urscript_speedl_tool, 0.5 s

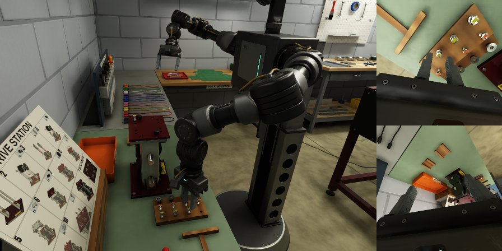R -107 271 1297, -15 88 -45, 95 0 -31, 100. L 27 565 585, 0 100 0, -69 0 73, 28. Camera 1394, 2 43 90, 100 -4 0

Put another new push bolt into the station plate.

speedl(in_tool([0.000, 0.000, 0.000, 0.00, 0.00, 0.00]), a=5) # right
rq_move(24) # right
speedl(in_tool([0.000, -0.001, 0.033, -0.01, 0.01, 0.00]), a=5) # left
rq_move(190) # left
